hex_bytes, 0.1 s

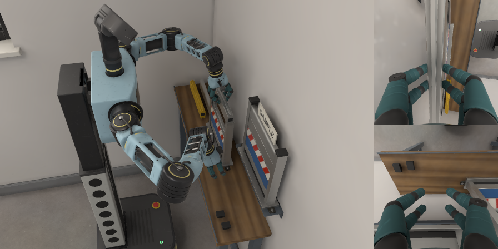R 106 1117 897, 32 95 7, -19 0 98, 39, tips 19 -28 131, 19 27 131, -19 27 131, -19 -27 131. L 141 1008 1215, 22 98 1, -96 22 -19, 19, tips 19 18 129, 19 -17 129, -19 -17 129, -19 18 130. Base. Camera 1309, -1 69 72, 100 1 0

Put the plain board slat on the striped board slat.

800800800800800800A7680080080080080080080080080080080080080481886C8177F2803F6A800800800800800800800800800800800800800800800
